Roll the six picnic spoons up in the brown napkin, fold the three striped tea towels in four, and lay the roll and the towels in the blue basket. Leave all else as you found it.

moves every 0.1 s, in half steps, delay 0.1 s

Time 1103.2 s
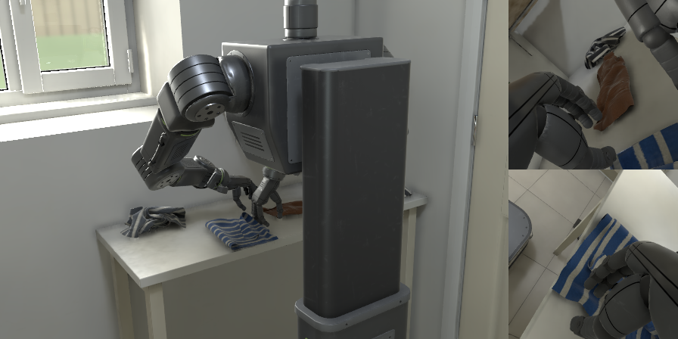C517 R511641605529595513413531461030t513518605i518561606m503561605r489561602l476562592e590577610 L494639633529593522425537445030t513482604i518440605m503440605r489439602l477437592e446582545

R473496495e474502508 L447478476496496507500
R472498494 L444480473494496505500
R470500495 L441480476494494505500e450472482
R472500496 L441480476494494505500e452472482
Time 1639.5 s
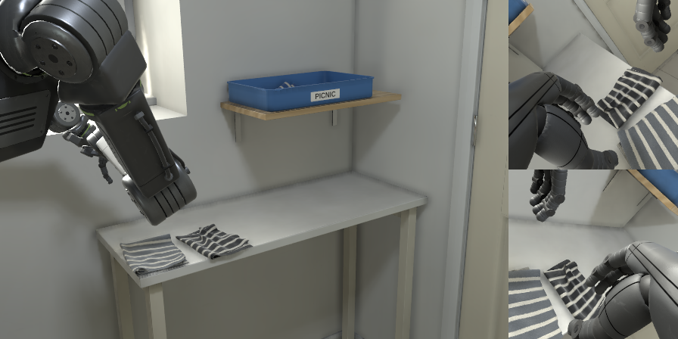C517 R434601554499598519546483587038t513514604i518565605m503565605r490565602l477567592e463568458 L414601580513599499410511458038t513486604i517435605m503435605r489435602l477433592e336535524

R476524501491502505500
R494504497 L499506499
hold
hold
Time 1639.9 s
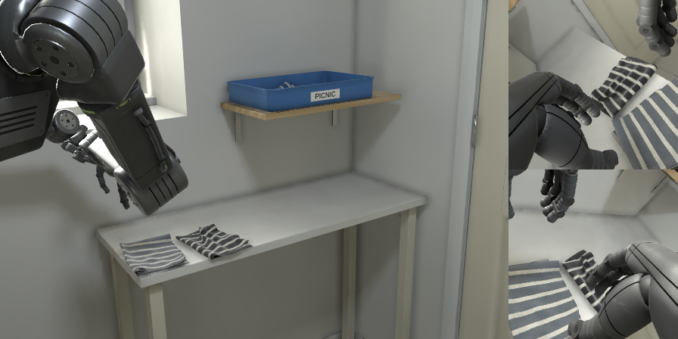C517 R429606555496599514548490587038t513514604i518565605m503565605r490565602l477566592e459565462 L412606582511599497409509459038t513486604i517435605m503436605r489435602l477433592e339538523

hold
hold
R503498500
L503496497
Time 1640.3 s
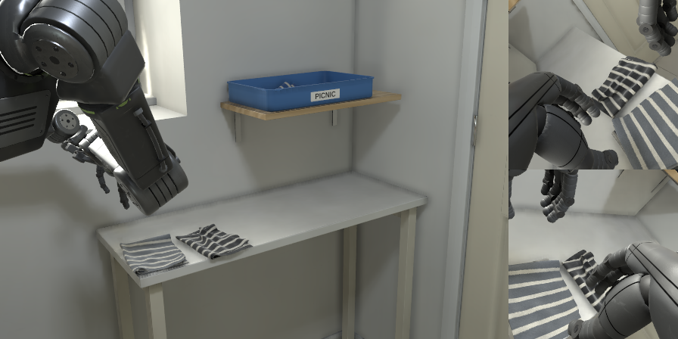C517 R429606555496599514548490587038t513514604i518565605m503565605r490565602l477566592e459565462 L412606582511599497409509459038t513486604i517435605m503436605r489435602l477433592e339538523

L503496497
hold
hold
R503500497 L502498496
R503508497e499508501 L502508496e507506502
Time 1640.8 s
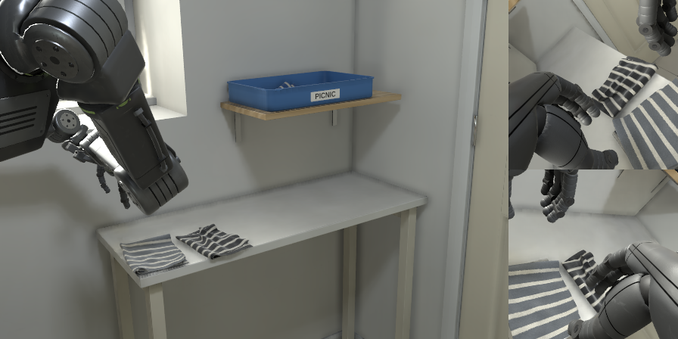C517 R429606555496599514548490587038t513514604i518565605m503565605r490565602l477566592e459565463 L412606582511599497409509459038t513486604i517435605m503436605r489435602l477433592e340538523

R502522496e499522501 L502522496e506520503
R500540497e499538501 L500540497e507538502
R500556497e497548503 L500554497e510554499
R501562499e496552501 L500560497e511560497
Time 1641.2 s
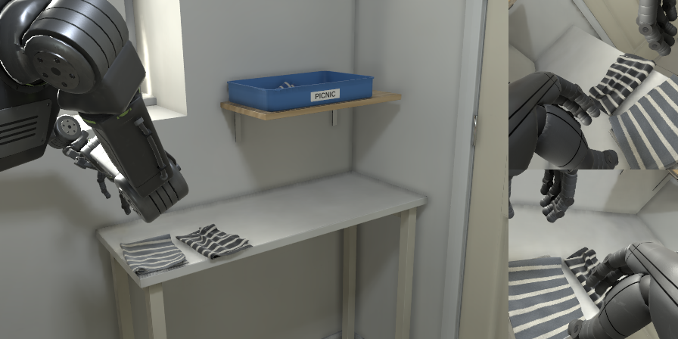C517 R429611555496599514548490587038t513514604i518565605m503565605r490565602l477566592e459568462 L412611582511599497409509459038t513486604i517435605m503436605r489435602l477433592e340541524

R500556497e499552501 L502556496e510558499
R502550496e500550503 L502550496e506554500
R502548496e500550503 L502548496e506552500
R502550496e500550503 L500548497e506552500
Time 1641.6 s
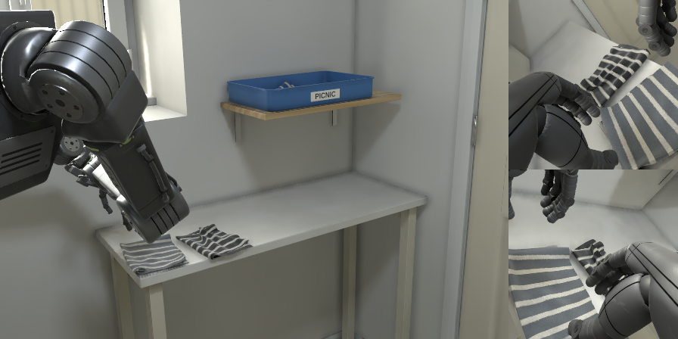C517 R429621555496599514548490587038t513514604i518565605m503565605r490565602l477566592e458577462 L412621582511599497409509459038t513486604i517435605m503436605r489435602l477433592e341551523

R500546497e500550503 L500544497e504550502
R500532497e501544504 L502532496e500540503
L502514496e500524503
hold
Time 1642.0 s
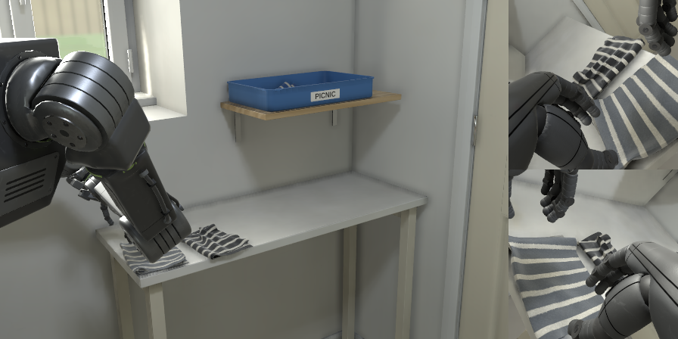C517 R429629555496599514548490587038t513514604i518565605m503565605r490565602l477566592e458586462 L412629582511599497409509459038t513486604i517435605m503436605r489435602l477433592e340559523

hold
hold
hold
R501500499
R501502499 L500502497
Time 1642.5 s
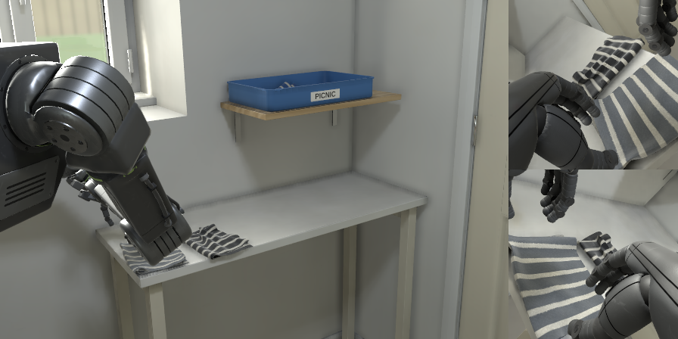C517 R429629555496599514548490587038t513514604i518565605m503565605r490565602l477566592e459587463 L412629582511599497409509459038t513486604i517435605m503436605r489435602l477433592e340560524

R501514499e500514503 L500512497e506516500
R500530497e500532503 L500530497e506534500
R500548497e499548501 L502546496e506550500
R501554499e499552501 L501554499e507556499
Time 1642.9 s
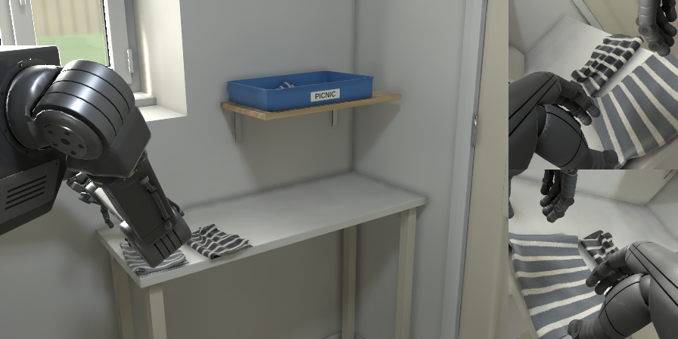C517 R429631555496599514548490587038t513514604i518565605m503565605r490565602l477566592e459589463 L412631582511599497409509459038t513486604i517435605m503436605r489435602l477433592e340562524

R501552499e499552501 L501552499e506556500
R502540496e501546501 L500540497e504546502
hold
hold
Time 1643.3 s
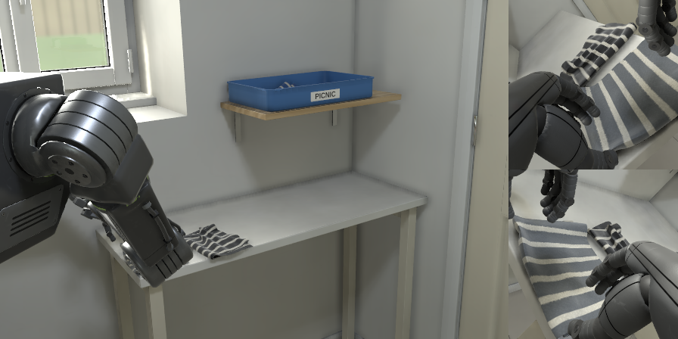C517 R429640555496599514548490587038t513514604i518565605m503565605r490565602l477566592e459598463 L412640582511599497409509459038t513486604i517435605m503436605r489435602l477433592e340572524

hold
R501500499
hold
hold
R496504501501506501500 L504504499500502500500r500501500l500501500
